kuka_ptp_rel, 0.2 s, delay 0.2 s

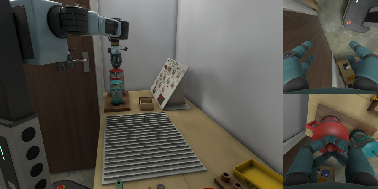R joints 85 10 -86 54 -96 89 -9, 586 -67 996, 0 0 -100, -60 -80 0, 0, tips 19 -5 131, 19 4 130, -19 7 132, -19 -2 129. L joints 83 62 -88 126 -95 89 -100, 383 204 999, 0 0 -100, -97 -26 0, 80, tips 19 48 131, 19 -48 131, -19 -48 131, -19 48 131. Torso joints 761. Base. Camera -474 -763 1201, 86 40 -32, 42 -91 -1

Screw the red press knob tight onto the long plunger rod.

R: PTP_REL {A1 0.01, A2 0.01, A3 -0.01, A4 0.03, A5 0.01, A6 0.00, A7 -0.63}
R: GRIP(36.9)
R: SET_thumb({thumb_x -0.2, thumb_y -17.8, thumb_z 2.7})
R: SET_index({index_x 0.0, index_y 23.4, index_z 5.1})
R: SET_middle({middle_x 0.0, middle_y 22.0, middle_z 5.5})
R: SET_ring({ring_x 0.0, ring_y -22.3, ring_z 4.9})
L: GRIP(80.4)
